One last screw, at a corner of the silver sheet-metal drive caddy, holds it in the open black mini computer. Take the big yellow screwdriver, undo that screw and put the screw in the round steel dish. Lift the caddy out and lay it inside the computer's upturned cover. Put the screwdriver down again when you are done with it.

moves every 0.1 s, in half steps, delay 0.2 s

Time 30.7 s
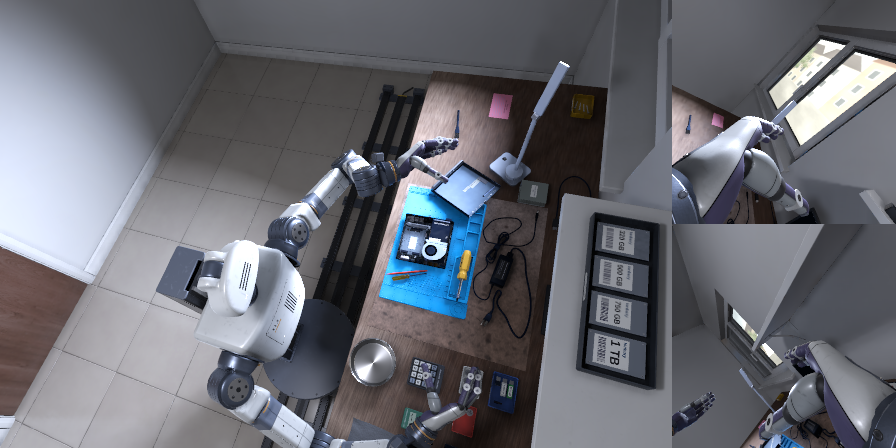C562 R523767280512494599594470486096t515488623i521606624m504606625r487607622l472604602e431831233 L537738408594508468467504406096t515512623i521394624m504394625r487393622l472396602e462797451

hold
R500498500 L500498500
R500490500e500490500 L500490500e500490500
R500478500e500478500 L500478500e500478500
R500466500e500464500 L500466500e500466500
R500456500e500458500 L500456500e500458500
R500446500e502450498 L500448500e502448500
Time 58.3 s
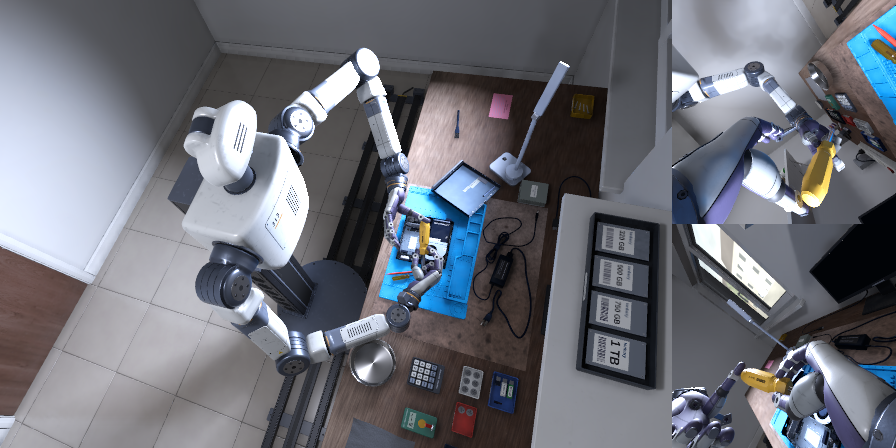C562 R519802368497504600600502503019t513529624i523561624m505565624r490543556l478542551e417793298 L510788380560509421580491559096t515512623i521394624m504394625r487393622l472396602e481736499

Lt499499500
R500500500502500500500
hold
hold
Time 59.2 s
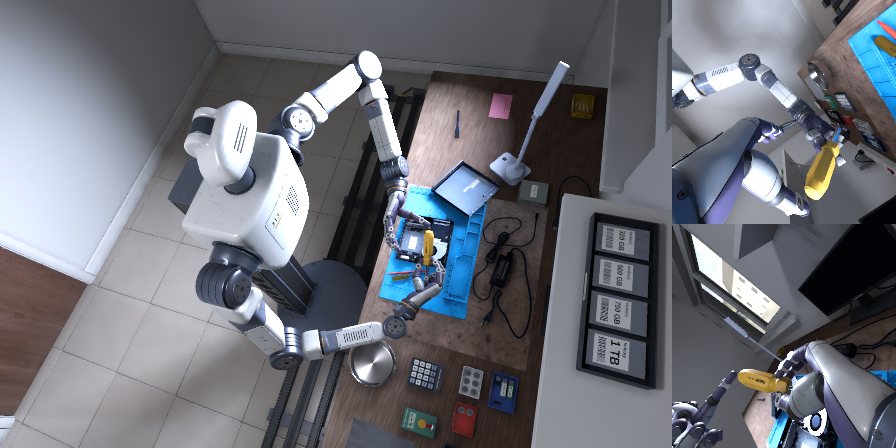C562 R520804362505499600600498495019t513530624i524561625m505566625r490543556l478542551e414795301 L510788377560510421580490560096t515512623i521394624m504394625r487393622l472396602e482737498

hold
Rt505525490m501484493
hold
hold
hold
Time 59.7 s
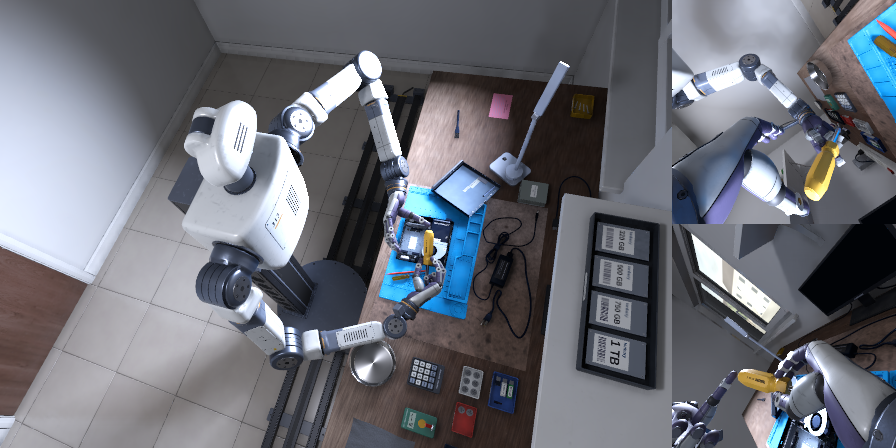C562 R520803362505499600600498495019t514530624i524561625m507566625r490543556l478542551e414795301 L510788377560510421580490560096t515512623i521394624m504394625r487393622l472396602e482737498

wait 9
Rt505526491
hold
hold
hold
hold
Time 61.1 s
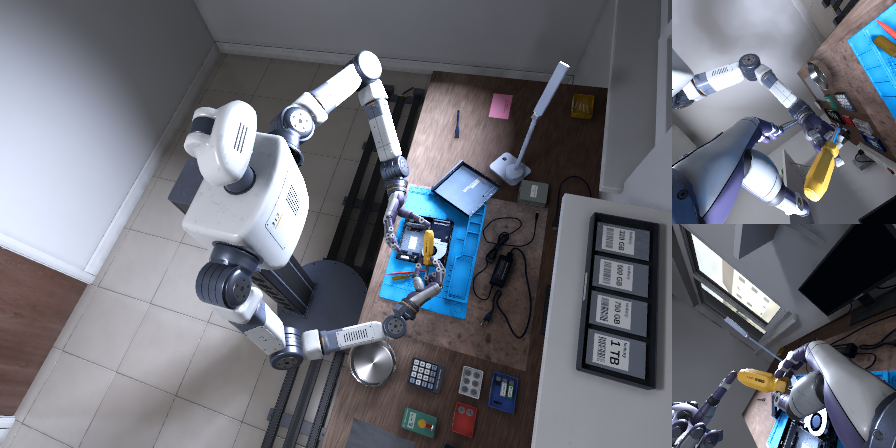C562 R520803362505499600600498495019t515530624i524561625m507566625r490543556l478542551e414795301 L510788377560510421580490560096t515512623i521394624m504394625r487393622l472396602e482737498

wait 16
Rt505526490m498484492
hold
hold
hold
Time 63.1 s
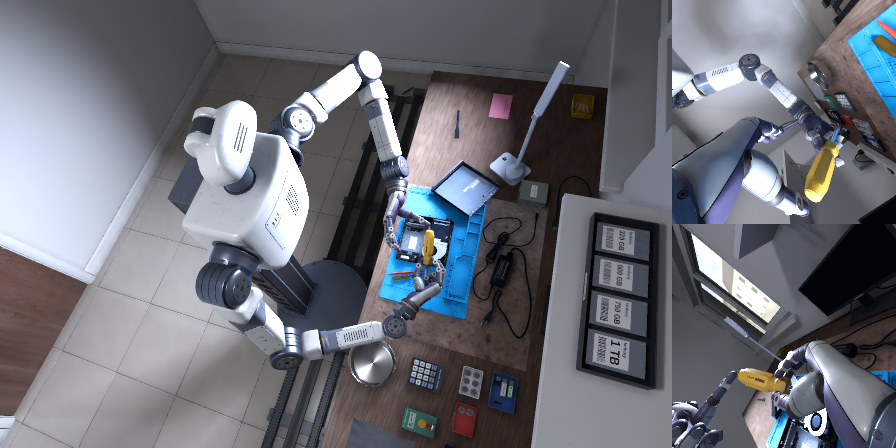C562 R520803362505499600600498495019t516530624i524561625m505565625r490543556l478542551e414795301 L510788377560510421580490560096t515512623i521394624m504394625r487393622l472396602e482737498

hold
hold
hold
hold
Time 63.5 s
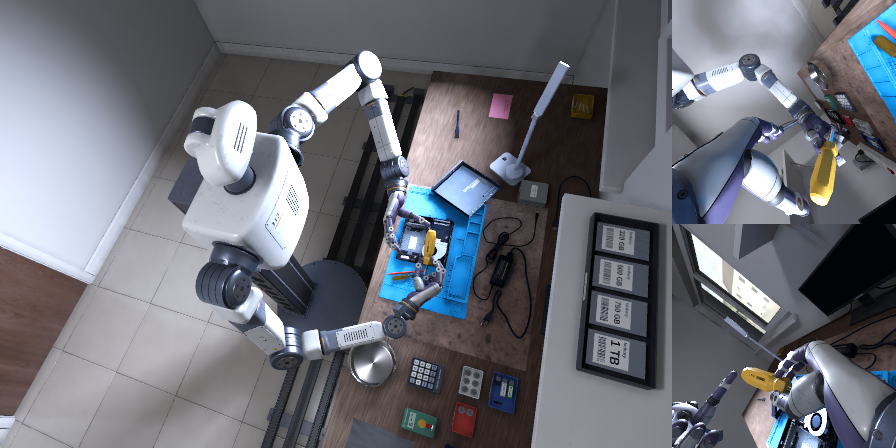C562 R520803362505499600600498495018t517530624i524561625m505564624r490543556l478542551e414795301 L510788377560510421580490560096t515512623i521394624m504394625r487393622l472396602e482737498

Rt501526490m501486493
hold
hold
hold
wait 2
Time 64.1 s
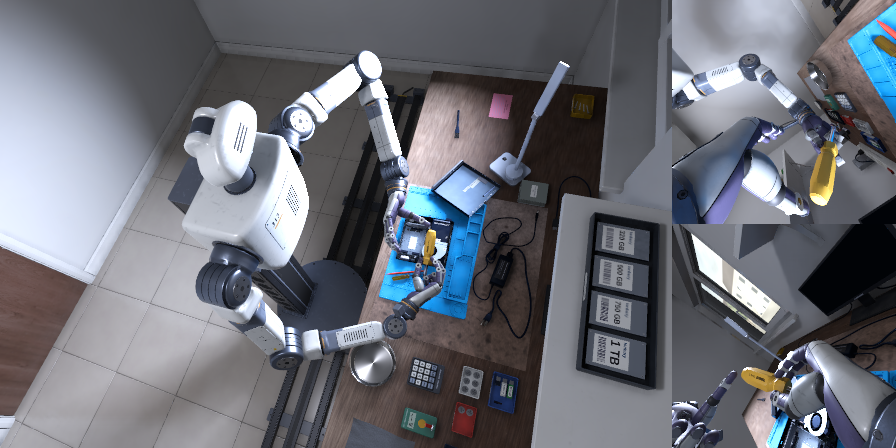C562 R520803362505499600600498495018t517529624i524561625m506565624r490543556l478542551e414795301 L510788377560510421580490560096t515512623i521394624m504394625r487393622l472396602e482737498

R500494500508500499500
R500488500516500498500t500526490m500486494
R500482500526500497500
R500476500532500496500
R500472502536500495500 L498492500
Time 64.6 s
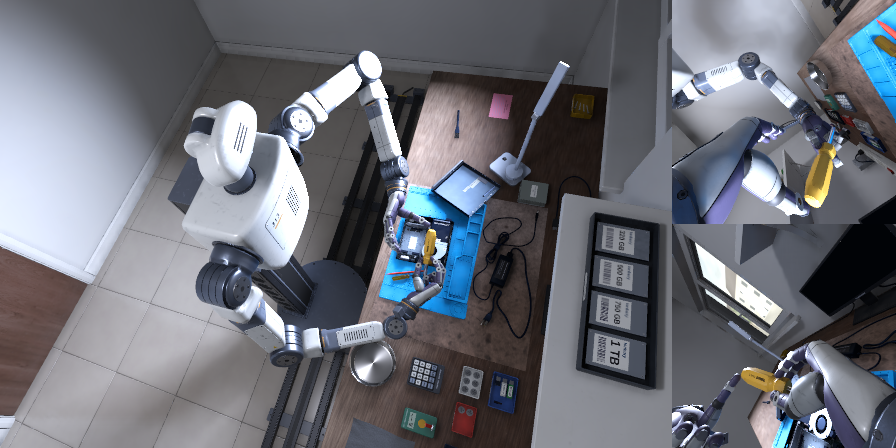C562 R520801362505489599600498494018t516529624i524561625m506565625r490543556l478542551e413796304 L510788377560510421580490560096t515512623i521394624m504394625r487393622l472396602e482737498

R502472502538500495500 L498482500
R502472502538500495500 L500470500
R500470502538500495500 L500462500
R501470504538500495500 L500458500
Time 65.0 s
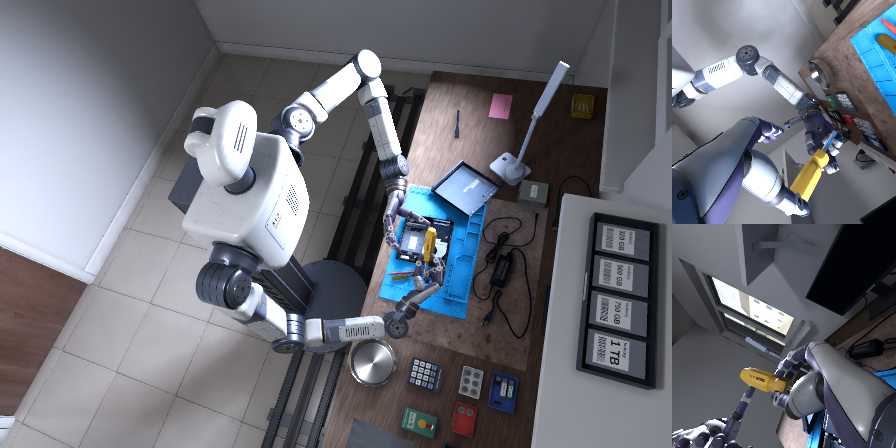C562 R520795362505465594600496494019t516530624i524561625m506565625r490543556l478542551e415797314 L510785377560510421580490560096t515512623i521394624m504394625r487393622l472396602e482736498

R501472504538500495500 L500458500
R502472504538500495500e512498531 L500458500
R502470504536500495500e512498519 L500458500
R502470504536500495500e514496516 L500456500
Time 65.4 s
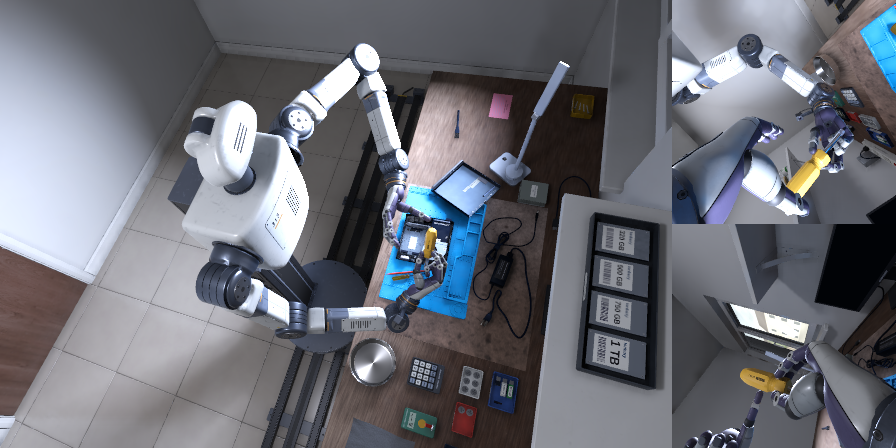C562 R520788362503442582600495492019t516530624i524561625m506565625r490543556l478542551e417797322 L510777377561510421580490560096t515512623i521394624m504394625r487393622l472396602e481731500

R501470504536500495500e513496521 L500458500
R501476504530500496500t500526490i498490497e512496519 L498466500
R501482504522500497500e508498513 L498476500
R500490502512500498500 L500486502
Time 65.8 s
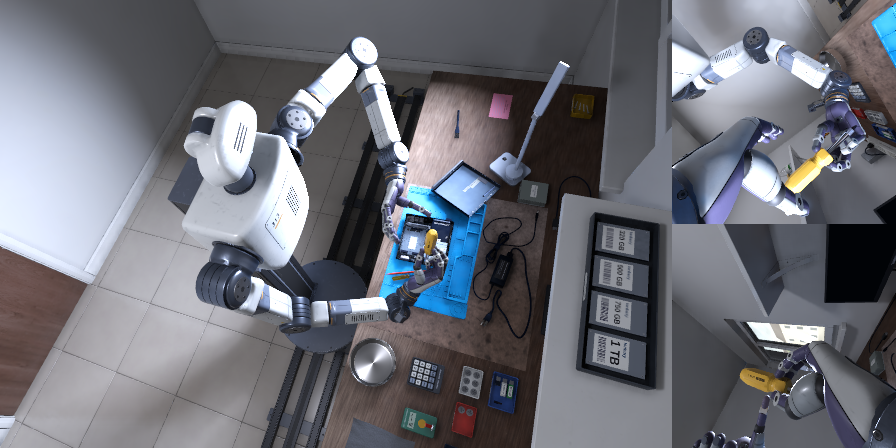C562 R521782362501425566599494491019t515530624i524561625m506565625r490543556l478542551e419797326 L510769377560510421580490560096t515512623i521394624m504394625r487393622l472396602e480727502

hold
hold
R500500500
hold
hold
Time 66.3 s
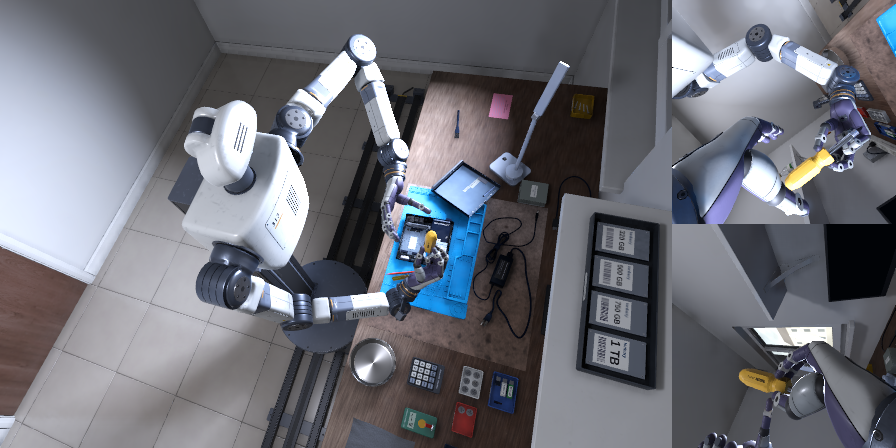C562 R521781362501422562599494491018t515530624i524561625m506566625r490543556l478542551e420797327 L510767377560510421580490560096t515512623i521394624m504394625r487393622l472396602e480726502

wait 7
L516500482
L534500463502500502500
L557502438502500504500
L569506425505500505500
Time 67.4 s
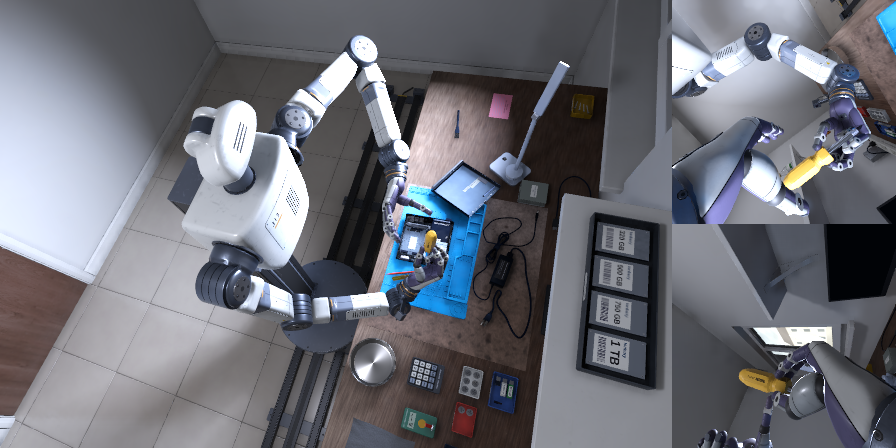C562 R521781362501422562599494491018t515530624i524561625m506566625r490543556l478542551e420797327 L511767375560510421580490560096t515512623i521394624m504394625r487393622l472396602e481727501

Rm500484493 L568508419
L557508426
L540508447
L526506466
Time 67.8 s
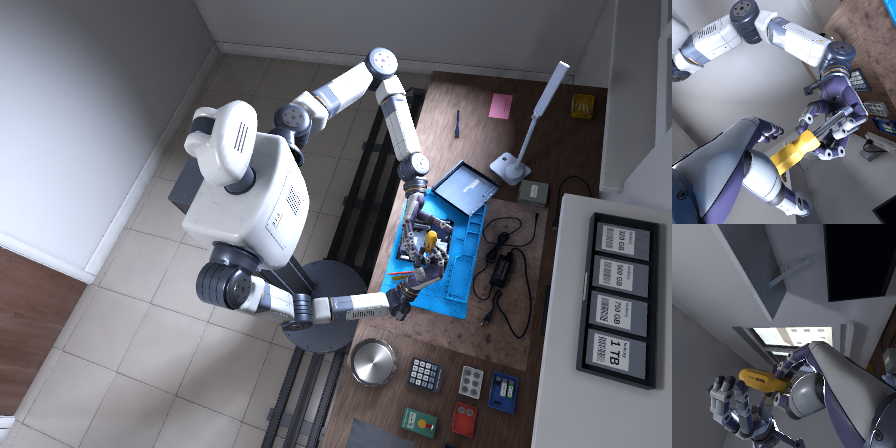C562 R521781362501422562599494491019t514530624i524561625m506566625r490543556l478542551e420797327 L524769361560514421580491559096t515512623i521394624m504394625r487393622l472396602e495730489

L514504482
L509502489
L505500493
hold
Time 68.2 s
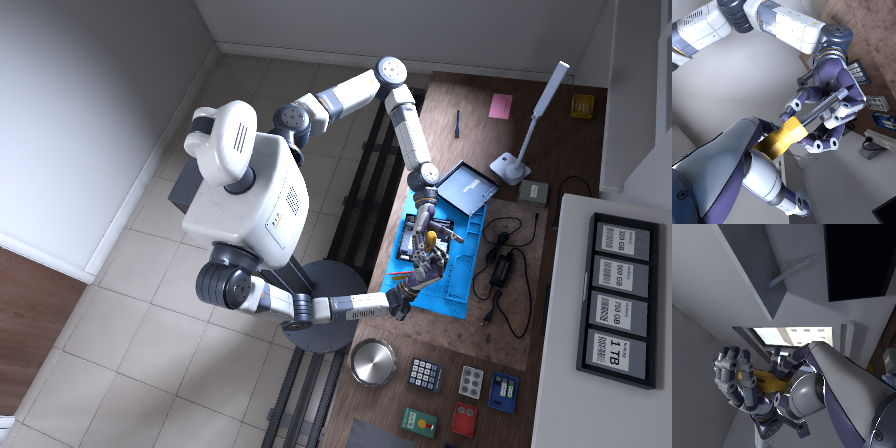C562 R521781362501422562599494491019t514530624i524561625m507566625r490543556l478542551e420797327 L529770354560514421580491559096t515512623i521394624m504394625r487393622l472396602e501732481

hold
Rt503526490m499484492
hold
Li500504501m500505500r500505500l500503502
Lm500519500r500514502l500515507
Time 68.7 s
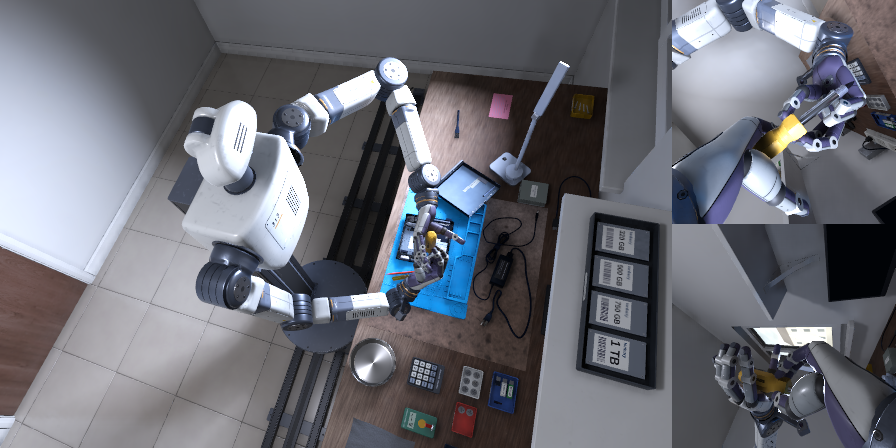C562 R521781362501422562599494491019t515530624i524561625m507566625r490543556l478542551e420797327 L530770354560513421580491559096t515512623i521394624m504394625r487393622l472396602e502732481

Li501520504m500522501r499522503l497517507
Li502522503m498513503r497520502l496519506
Li502522502m500520496r498521499l498520504
Li501522499m501520495r500521497l500519502
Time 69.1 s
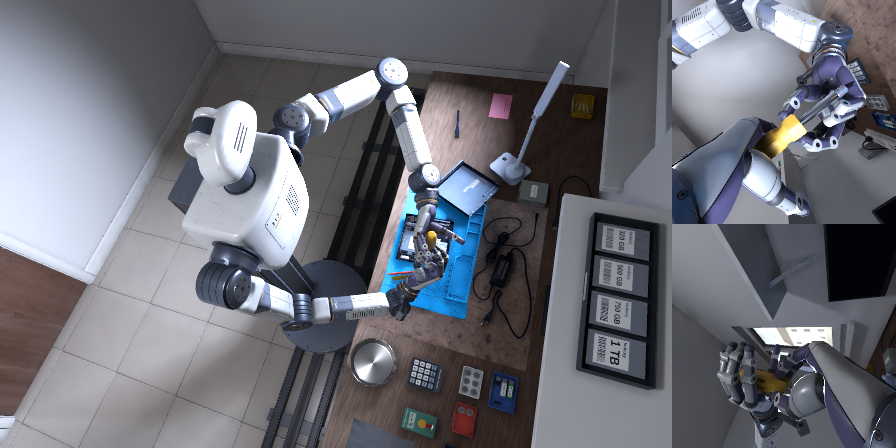C562 R521781362501422562599494491019t515530624i524561625m507566625r490543556l478542551e420797327 L530770354560513421580491559087t515512623i522408628m504413626r487411624l470411609e502732481

Li500522497m502520494r502520495l504518500
Li499521496m501518492r503519494l506517498
Li498520493m500517490r503518492l507517496
Li497519491m500516489r502517490l506516495
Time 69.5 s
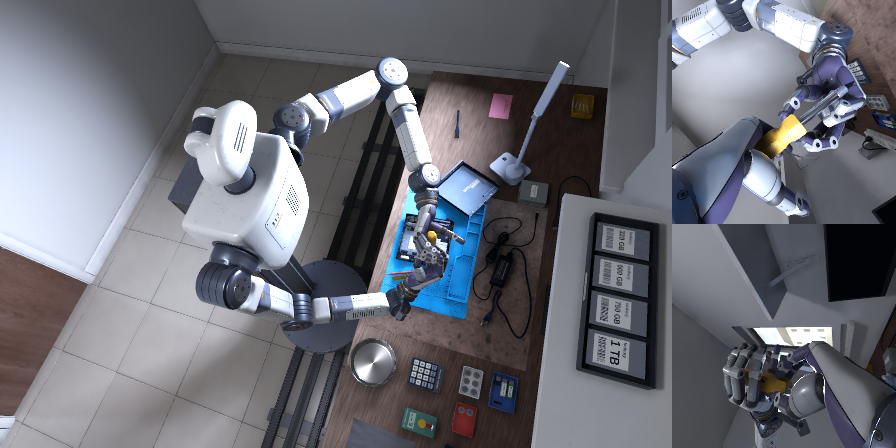C562 R521781362501422562599494491019t515530624i524561625m507566625r490543556l478542551e420797327 L530770354560513421580491559057t515513622i523441626m505440620r487441619l472438611e501732481

Li498514493m500515488r502516489l506516493
Li499509493m501513487r502515488l506515492
Li499507493m500512486r502513487l505512491
Li499505495m500510486r501512486l504508493
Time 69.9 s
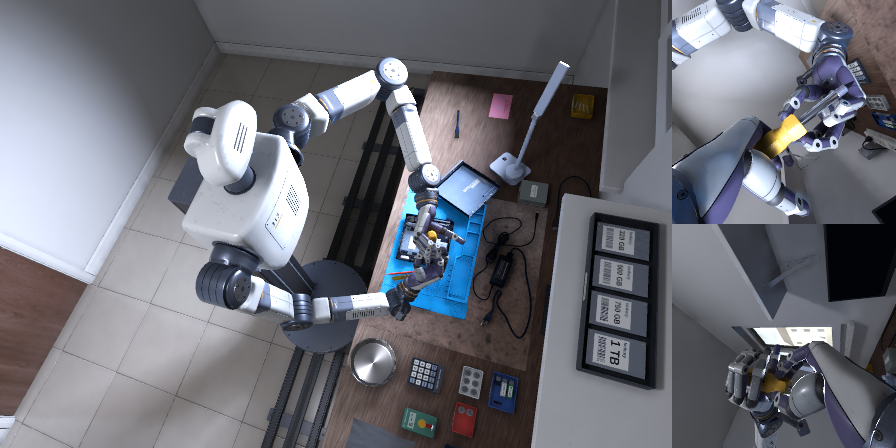C562 R521781362501422562599494491019t515530624i524561625m507566625r490543556l478542551e420797327 L530770354560513421580491559039t515512623i520460617m505458606r490460607l479457605e502732481

Li500504497m500508485r501510485l503505494
Li500503497m500505487r501507487l503503494
Lm500501491r501503490l503502495
Lm500499493r500501492l503501495
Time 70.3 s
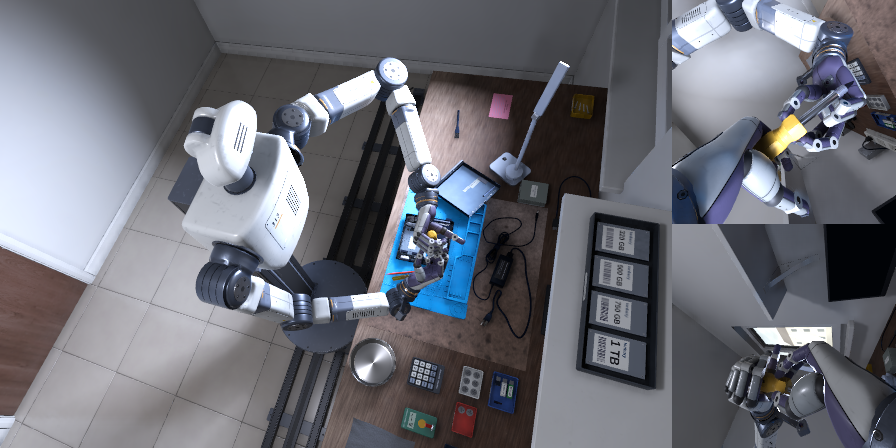C562 R521781362501422562599494491019t515530624i524561625m507566625r490543556l478542551e420797327 L530770354560513421580491559029t515512623i520466610m505472585r492476588l481470594e501733481

Lm500498494r500499493l503501495
Lm500498494r500499493l503501495
Lm500497494r500498494l503500495
Lm501497495r499498494l503500495
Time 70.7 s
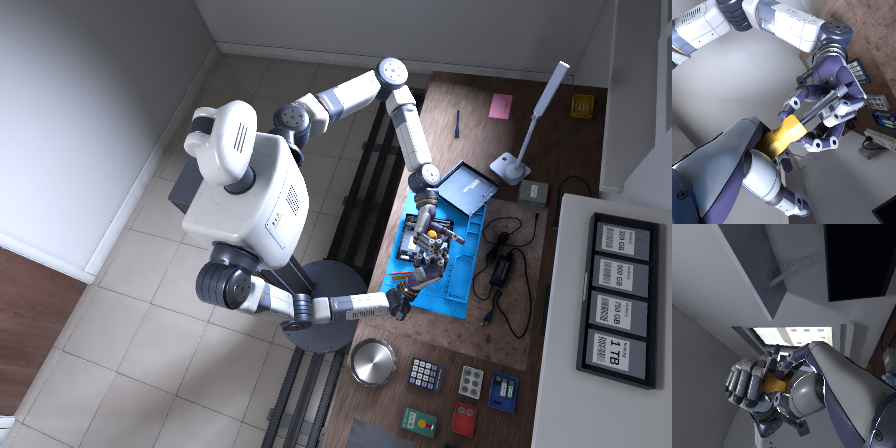C562 R521781362501422562599494491019t515530624i524561625m507566625r490543556l478542551e420797327 L530770354560513421580491559029t515513622i520467609m505470577r492476579l482472588e501733481

Lm501497495r499498494l502500495
Rt504526490i498491497m499484492 Lm501497495r499498494l502500494
Lm500497495r499497495l502500494
Lm500497495r499497495l502499494
Lm499496495r499496496l502499494
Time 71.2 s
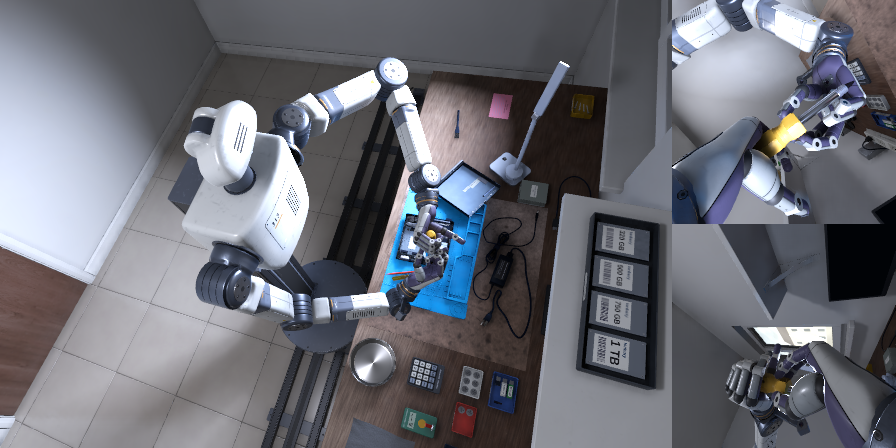C562 R521781362500422562599493491019t514529624i524560625m506565625r490543556l478542551e420797327 L530770354560514421580491559031t515513622i520467609m506467572r492473570l482473580e502732480

Rt502515496i499495499m500491496 Lr500496496l502499494
Rt500501500i500499500m500499500 Lm499496496r500496496l502499494
Rt500498500i500502500m500502500 Lr500496496l502499494
Rt501497500i500504500m500504500 Lm500496496r499496496l501499494
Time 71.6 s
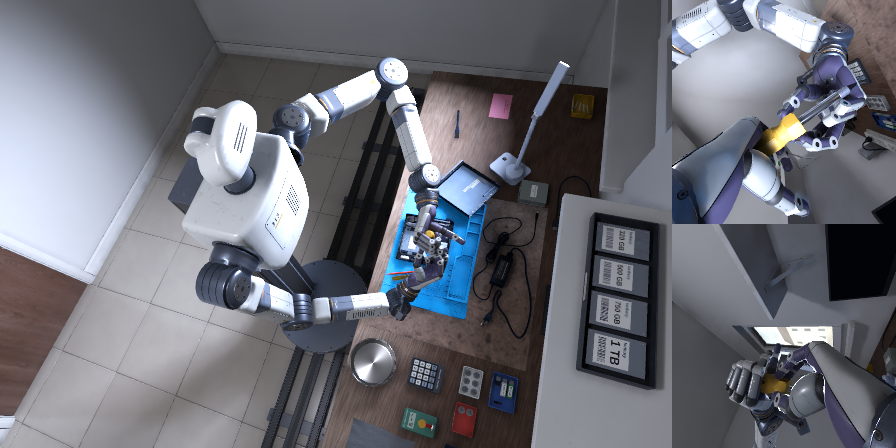C562 R521781362500422562599493491019t514529624i523560625m506566625r490543556l478542551e420796327 L530770353560514421580491559032t515513622i520466610m505466569r491469564l482472572e502732480

Rt501492500i500512500m500509500r500499502l500499501 Lm501495497r499496497l501499494
Rt501484500i500518501m500516500r500497503l500499502 Lm502495497r499496497l501498494
Rt501487500i500515500m500511500r500497504l501498505 Ll501498494
Rt501493500i500509500r500499506l500499503 Lm502495497l501497495
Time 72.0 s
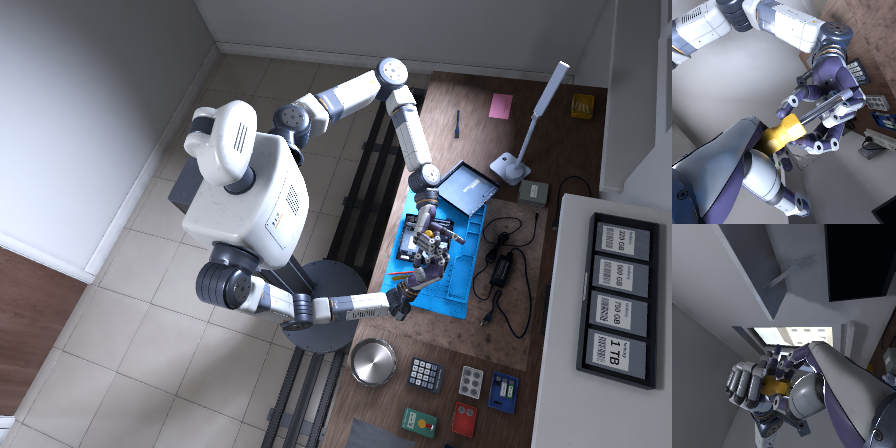C562 R521781362501422562599493491029t514524624i523566625m506571625r490543556l478542551e420797327 L530770354560513421580491559032t515513622i520466610m505465568r491467563l482471566e501733481

Rr500500505l501498505
Rr500499503
Rr500500502
Rr500500502l500500502
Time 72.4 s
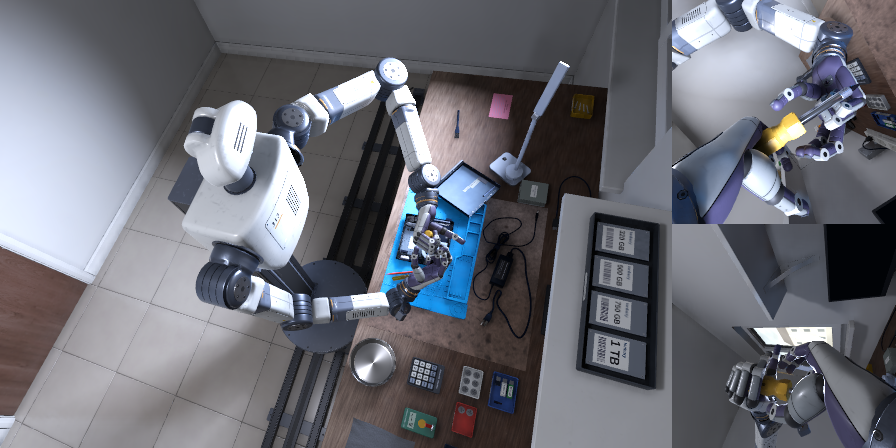C562 R521781362501422562599494491054t515512624i524581625m506582625r490540563l478540556e420797327 L530770354560513421580491559032t515513622i520466610m507464568r491467563l481468560e501733481

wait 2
R500504484e502500482
R500506466e502500466
R499510442496500501500e499500460
R499512432490500499500e496500468
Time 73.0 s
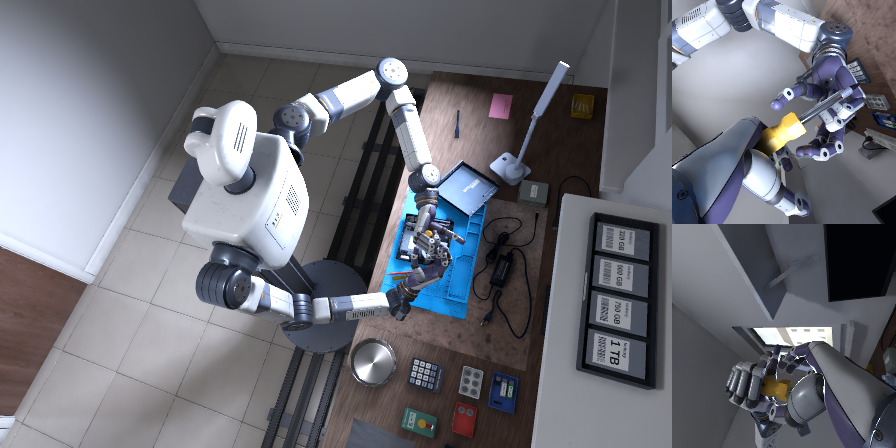C562 R521781360501422562599494491054t515512624i524581625m506582625r490540566l479539559e420797324 L530770354560513421580491559032t515513622i520466610m507464569r491467563l481468560e501733481

R499512442478500501500e492500471
R499510460468500500500
R500506472464500501500
R501506474464500501500
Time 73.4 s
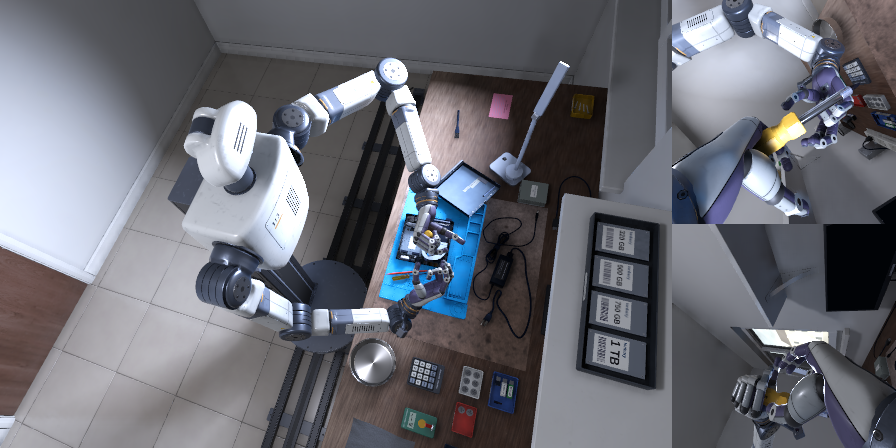C562 R521784349501428570599493491054t515512624i524581625m506582625r490540566l479539559e418796317 L530770354560513421580491559032t515513622i520466610m507464569r491467563l481468560e501733481

R499506476464500501500
R499508476462500501500
R499506476462500501500
R499506476462500501500
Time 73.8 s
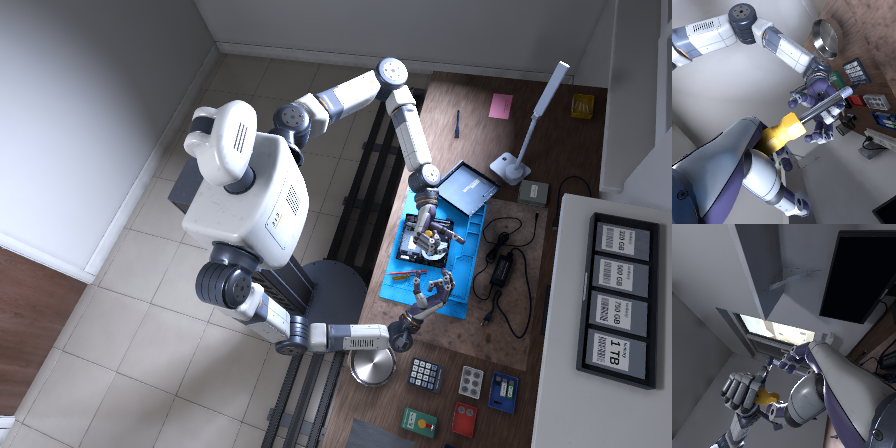C562 R521785345501445584599492493054t515512624i524581625m506582625r490540566l479539559e417796308 L530770354560513421580491559032t515513622i520466610m507464569r491467563l481468560e501733481

R499506476462500501500
R501506476464500501500
R500504482470500500500
R500502486478500499500e499484460
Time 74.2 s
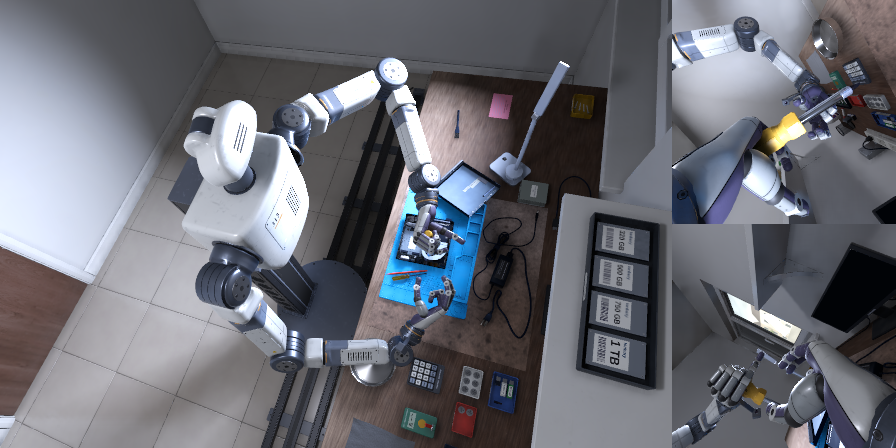C562 R520788340501472596599491496054t515512624i524581625m506582625r490540566l479539559e415792294 L530770354560513421580491559032t515513622i520466610m507464569r491467563l481468560e501733481

R499500494488500500500
hold
R500500500
hold
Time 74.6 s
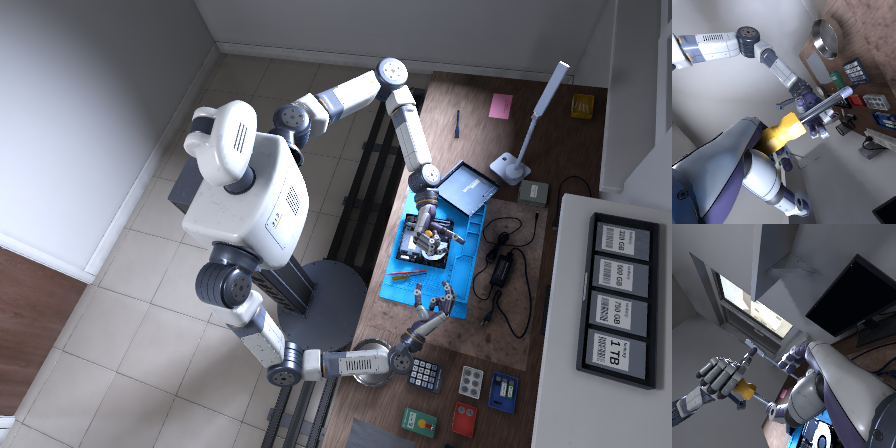C562 R520789338501485599599490497054t515512624i524581625m506582625r490540566l479539559e415790289 L530770354560513421580491559032t515513622i520466610m507464569r491467563l481468560e501733481

hold
Lt500481502i500501496m498496496r499496496l499497497
Lm497496495r499496495
Lm496496495l499497497
Li500500498r499497495l500496497
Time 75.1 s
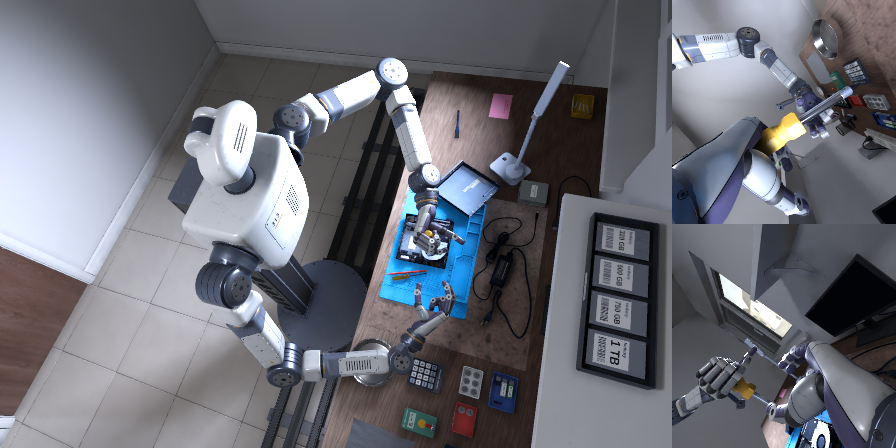C562 R520789338501485599599490497054t515512624i524581625m506582625r490540566l479539559e415790289 L530770354560513421580491559028t515508623i520466609m506464568r491467563l480467559e501733481

Lm500496496l501496496
Li500500498m502496496r500496495l501496495
Li500500498m504496497r501496495
hold
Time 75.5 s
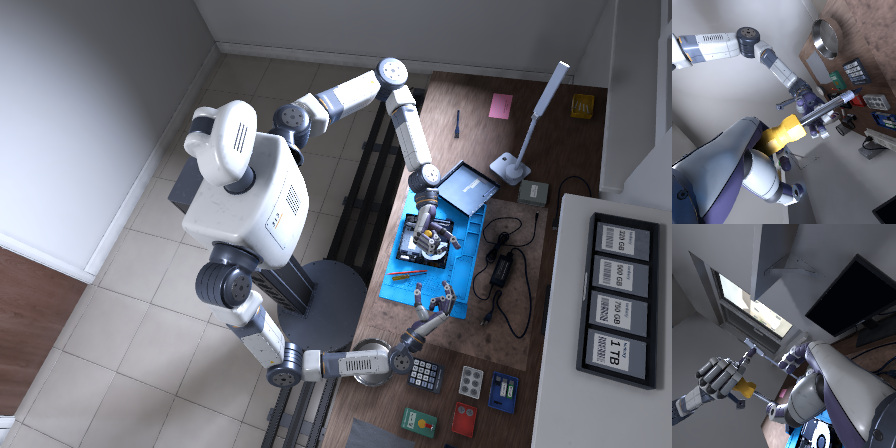C562 R520789338501485599599490497054t515512624i524581625m506582625r490540566l479539559e415790289 L530770354560513421580491559014t515494624i520466605m504464568r490467562l479465557e501733481

hold
Lt495491499i499504492m499496496r499496497l499497497
Lt497476500m498496497l499497496
Lt501463497r498495497l499497496
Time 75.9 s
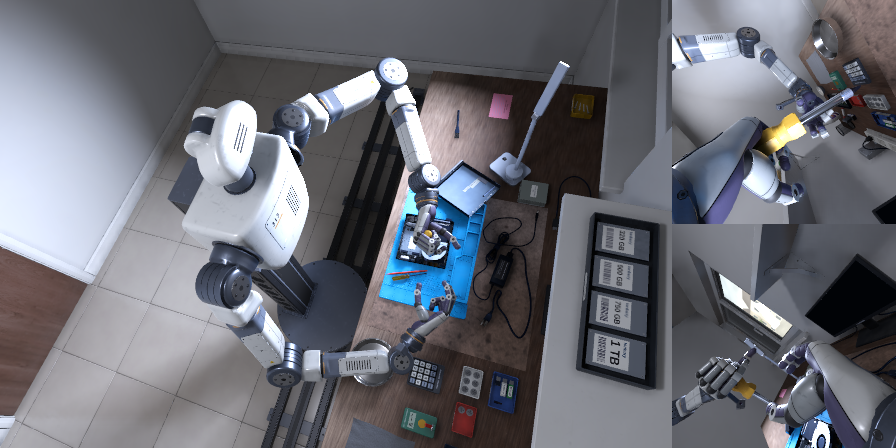C562 R520789338501485599599490497054t515512624i524581625m506582625r490540566l479539559e415790289 L530770354560513421580491559014t515494624i520466604m506464568r491467562l479465557e501733481

Lt506457489m499495497
Lt509458482m500495497l500497495
Lt510463482i499504496m502496496r500496496l501497495
Lt512469483i499505494m503496496r501496495l502496494
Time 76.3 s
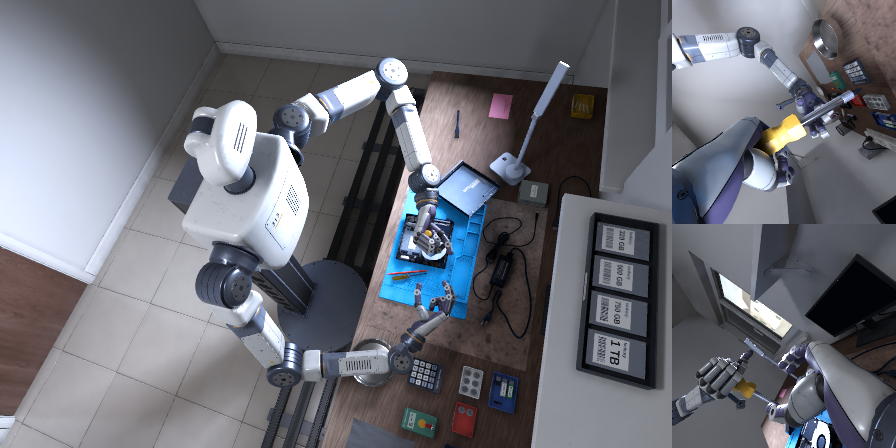C562 R520789338501485599599490497054t515512624i524581625m506582625r490540566l479539559e415790289 L530770354560513421580491559000t511462622i519465599m504464568r490466563l478465557e501733481

Li499505493m503497494r502497494l503496494
Li499505493m503497493r502497493
Lm503498492
hold
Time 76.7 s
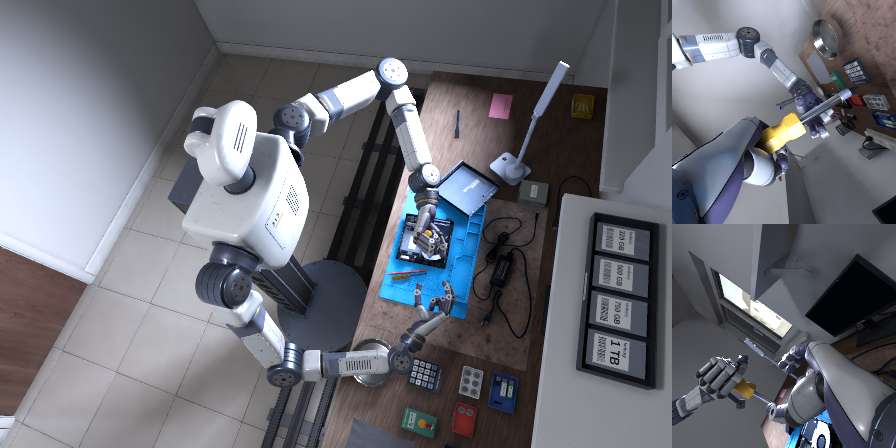C562 R520789338501485599599490497054t515512624i524581625m506582625r490540566l479539559e415790289 L530770354560513421580491559000t511447616i520463599m506463568r492466562l480465556e501733481

hold
R496510501492502499500t500512500i500488500m500488500 L495518511498500500500
R492520503484504498500 L491538521496500501500
R486532504471506496500t500511500i500488500m500488500 L486566536494500501500
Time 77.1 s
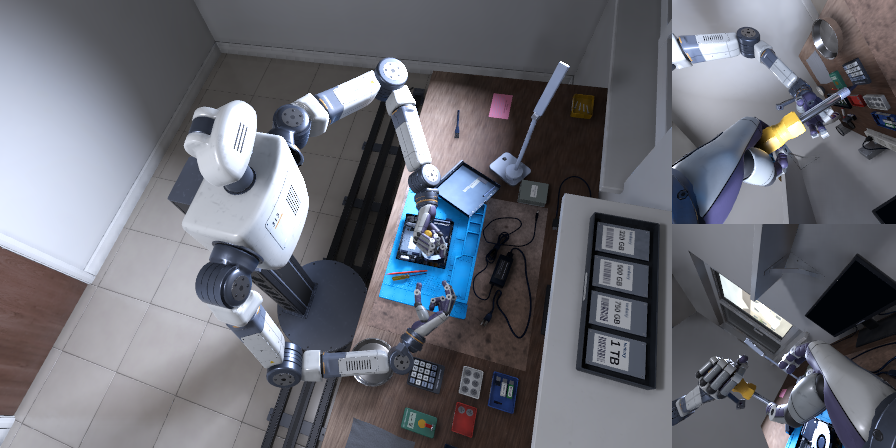C562 R520789338501485599599490497053t515513624i524581625m506581625r490540566l479539559e415790289 L530770354560513421580491559000t511447616i520463599m507463568r492466561l480465556e501733481

R485540506465508494500t500510500i500487500m500487500 L481580543492500499500e460554521
R483546506459508495500t500510500i500488500m500488500 L478592547490500499500e456556520
R483548508459508495500t500510500i500494500m500494500 L480594549490498499500e458552515
R483546506459510495500t500503500i500497500m500496500 L480594549490498499500
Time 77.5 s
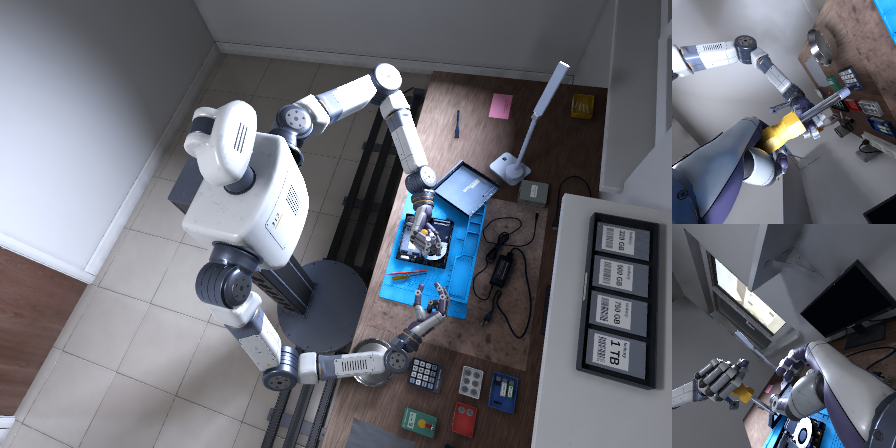C562 R519795339505501600599487495025t515526624i524565626m506566626r490540566l479539559e412789286 L527781360560510421580493560000t511447615i520463599m507463568r492466561l480465556e496741484

R481548506461510495500t500504500 L480590547492500499500
R481546508461508493500t500505498i499496498m500496498 L483574538494500501500
R483548508459508493500t500502500i500499500m500500499 L488556530494500501500
R483548510459510495500 L494530515
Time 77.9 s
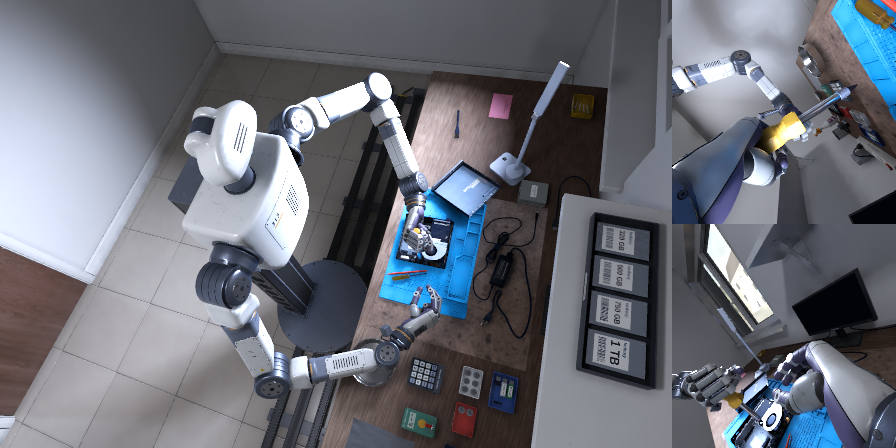C562 R515807340513531594598481493008t515535625i524558626m506557626r490540566l479539559e405787281 L523801370560504420580497560000t511447615i520463599m507463568r492466561l480465556e486752487

R483548508459510495500m500501501
R483544506463508495500
R485540508465506494500e495494489
R487538512467506494500e474524534
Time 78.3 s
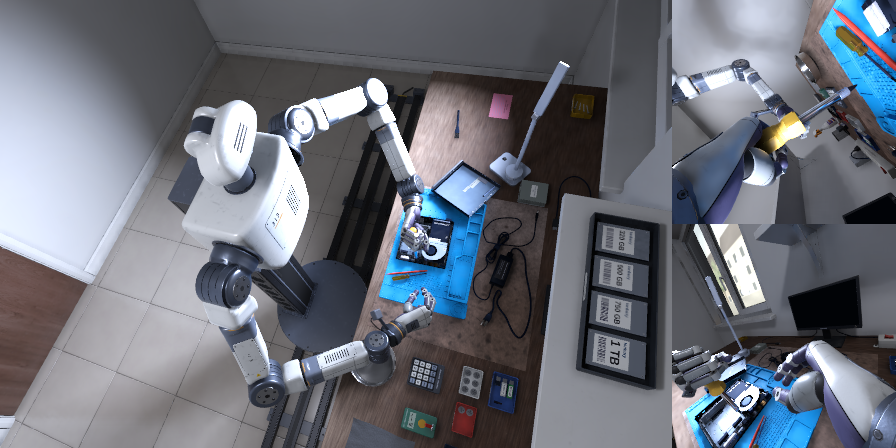C562 R512818341520556581597475493007t515536625i524557626m506558625r490540566l479539559e404783274 L521806373560502420580499560000t511447615i520463599m507463568r492466561l480465556e485754486

R490538513463508495500e459546572
R492536513459510495500e453552593
R496530515457510495500
R500526514457510495500
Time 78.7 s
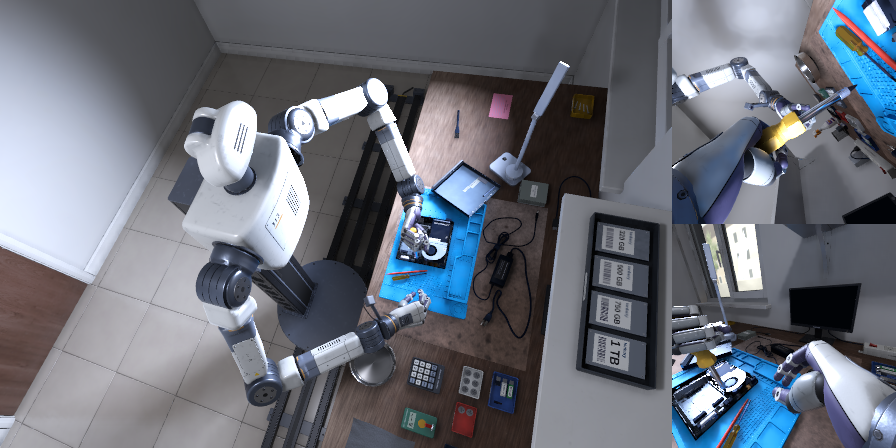C562 R510825343525570567596471495007t515536625i524557626m506557625r490540566l479539559e400787280 L522806373560502420580498560000t511447615i520463599m507463568r492466561l480465556e485754486

R504524516457510493500
R504524516459510493500
R502522518459510493500e484520595
R502522518457510495500e486514595
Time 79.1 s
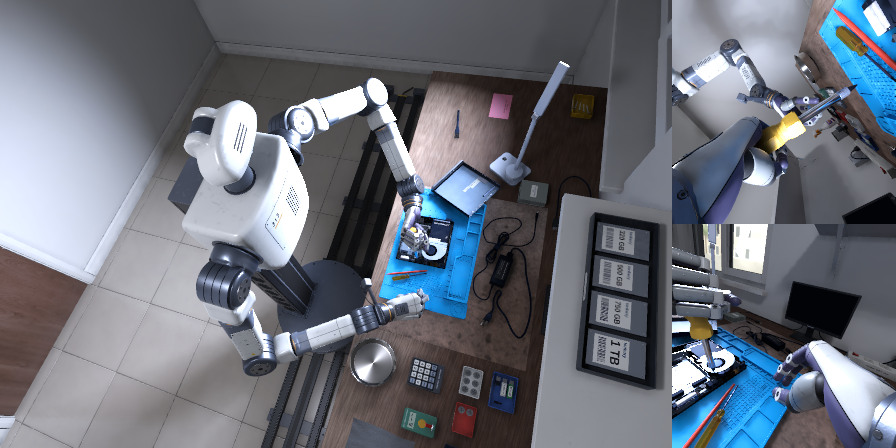C562 R510831345532586540594466498007t515536625i524557626m506557625r490540566l479539559e392796304 L522806373560502420580498560000t511447615i520463599m507463568r492466561l480465556e485754486

R503522520457510495500
R502520516463508495500
R502516514471506496500
R501510508479504497500
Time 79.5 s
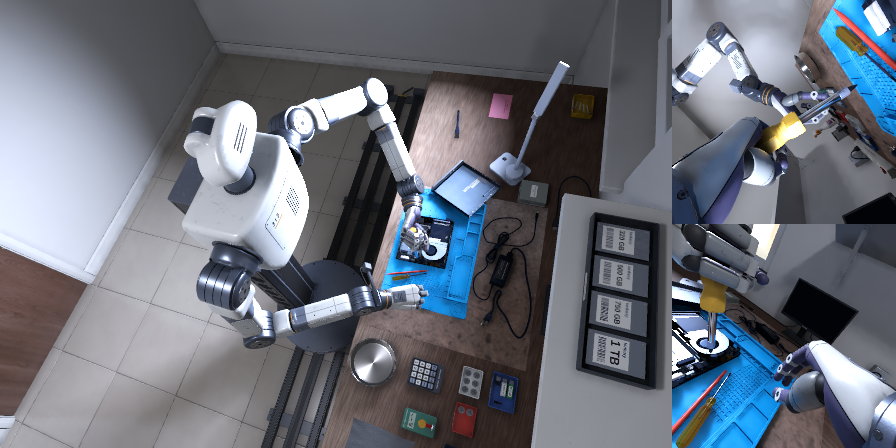C562 R511835347536592516593463501007t515536625i524557626m506557625r490540566l479539559e391798318 L522806373561502420580498560000t511447615i520463599m507463568r492466561l480465556e485754486

hold
hold
hold
R500500500
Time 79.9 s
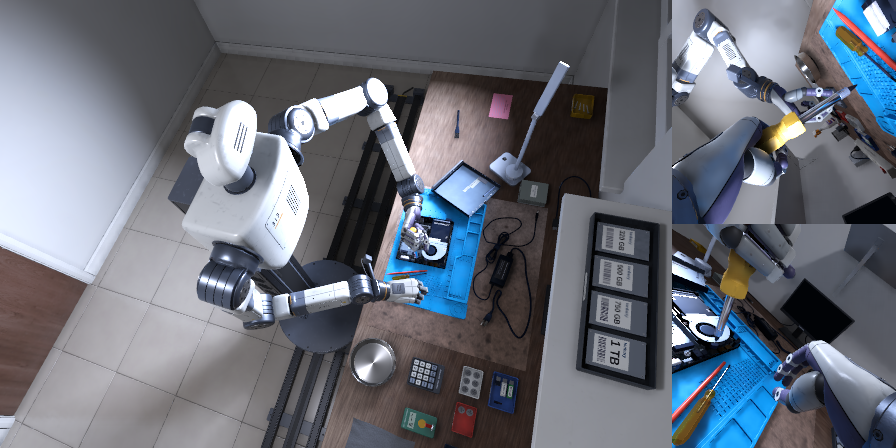C562 R511838349539592501592461504007t515536625i524557626m506557625r490540566l479539559e389798329 L522806373561502420580498560000t511447615i520463599m507463568r492466561l480465556e485754486

R502500502
R510500503500492500500
R521500503500484500500
R534500502500474500500
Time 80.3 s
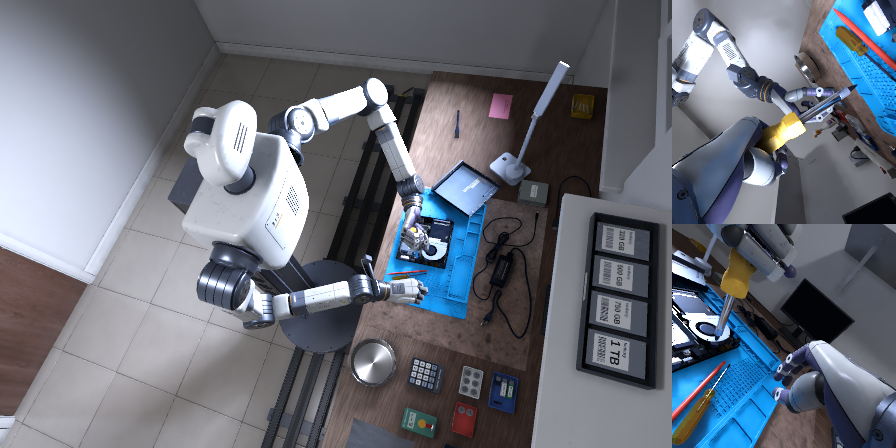C562 R512838349539592502592461505007t515536625i524557626m506557625r490540566l479539559e390798328 L521806373561502420580498560000t511447615i520463599m507463568r492466561l480465556e485754486

R545500504500466500500
R549500504500460500500
R549500506500460500500
R548500510502460500500
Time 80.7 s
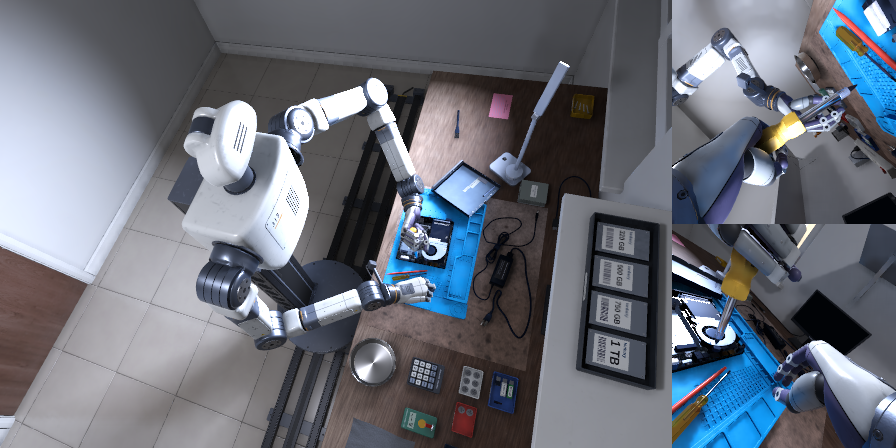C562 R519838350538592510589461525007t515536625i524557626m506557625r490540566l479539559e403798309 L522806373561502420580498561000t511447615i520463599m507463568r492466561l480465556e485754486

R546500516502460500500
R545500519502460502500
R543500521500460502500
R535498518500468502500
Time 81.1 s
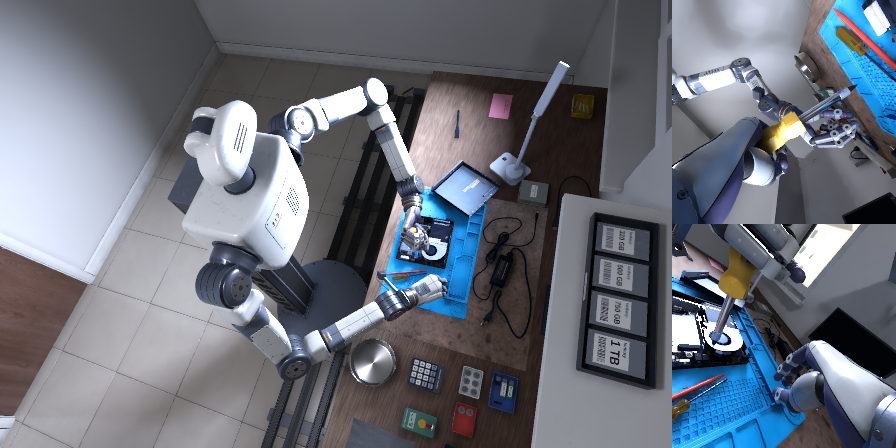C562 R528838354534592520579461547007t515536625i524557626m506557625r490540566l479539559e425788290 L522806373561502420580498561000t511447615i520463599m507463568r492466561l480465556e485754486

R524500511500478500500
R513498525504480499500
R512496529504480499500
R516500518500484502500
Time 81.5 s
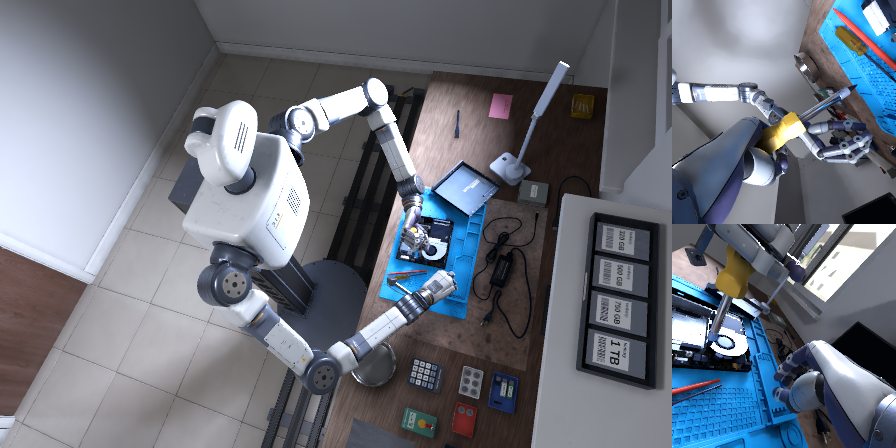C562 R533838357530592525570461560007t515536625i524557626m506557625r490540566l479539559e440777283 L522806373561502420580498561000t511447615i520463599m507463568r492466561l480465556e485754486

R514508512498486502500
R513506504498486502500e609378549
R514500498498486500500e584404558
R518496496498486500500e555436554
